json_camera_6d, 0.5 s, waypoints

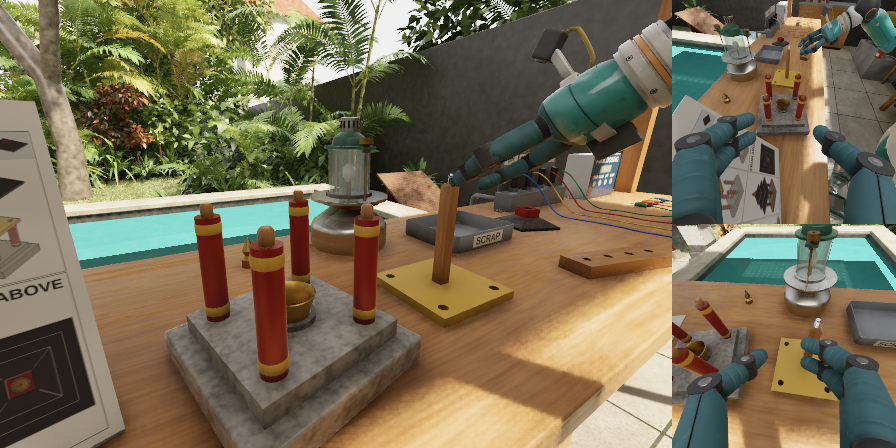R 164 -58 355, -52 39 76, 77 -18 61, 36, tips 0 -27 145, 12 26 146, -12 26 146. L -235 -89 106, 66 36 66, 63 22 -74, 63, tips 0 41 145, 12 -40 147, -12 -39 146. Base. Head -14 16. Camera 1084, 0 -96 -28
{"right": {"position": [0.164, -0.058, 0.355], "rotation": [-0.377, -0.903, 0.204, 0.768, -0.182, 0.615], "gripper": 0.036, "thumb": [0.000, -0.027, 0.145], "index": [0.012, 0.026, 0.146], "middle": [-0.012, 0.026, 0.146]}, "left": {"position": [-0.235, -0.089, 0.106], "rotation": [0.411, -0.908, 0.081, 0.632, 0.219, -0.744], "gripper": 0.063, "thumb": [0.000, 0.041, 0.145], "index": [0.012, -0.040, 0.147], "middle": [-0.012, -0.039, 0.146]}, "base": [0.000, 0.000, 0.000], "head": [-0.245, 0.280]}

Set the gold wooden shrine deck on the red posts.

{"right": {"position": [0.185, -0.053, 0.400], "rotation": [-0.302, -0.912, 0.277, 0.869, -0.143, 0.474], "gripper": 0.036, "thumb": [0.000, -0.026, 0.145], "index": [0.012, 0.026, 0.146], "middle": [-0.012, 0.025, 0.146]}, "left": {"position": [-0.235, -0.089, 0.106], "rotation": [0.411, -0.908, 0.082, 0.632, 0.219, -0.744], "gripper": 0.063, "thumb": [0.000, 0.041, 0.145], "index": [0.012, -0.040, 0.147], "middle": [-0.012, -0.039, 0.146]}, "base": [0.000, 0.000, 0.000], "head": [-0.244, 0.279]}
